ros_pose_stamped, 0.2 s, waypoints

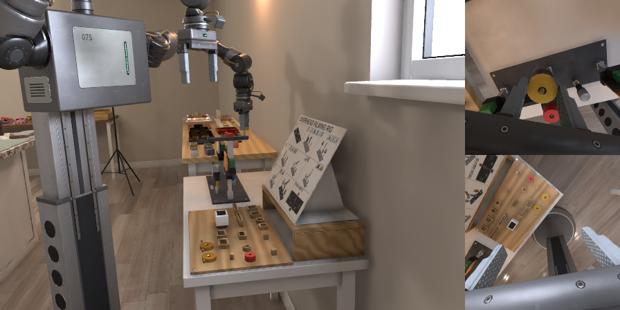R 456 28 508, 0 0 -100, 0 -100 0, 110. L 173 719 277, -1 0 -100, 17 -99 0, 41. Base. Camera 1091 -810 512, -53 82 -20, 84 54 -4
right_pose: {position: {x: 0.4561, y: 0.0282, z: 0.5083}, orientation: {x: 1.000, y: 0.000, z: 0.000, w: 0.000}}
right_gripper: {position: 0.1100}
left_pose: {position: {x: 0.1730, y: 0.7194, z: 0.2773}, orientation: {x: -0.996, y: -0.086, z: 0.003, w: 0.002}}
left_gripper: {position: 0.0411}
base: {forward: 0.0000, left: 0.0000, turn_left: 0.000}

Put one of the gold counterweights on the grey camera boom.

right_pose: {position: {x: 0.4561, y: 0.0280, z: 0.5083}, orientation: {x: 1.000, y: 0.000, z: 0.000, w: 0.000}}
left_pose: {position: {x: 0.1729, y: 0.7187, z: 0.2710}, orientation: {x: -0.996, y: -0.086, z: 0.003, w: 0.002}}
left_gripper: {position: 0.0315}
base: {forward: 0.0002, left: 0.0000, turn_left: 0.000}
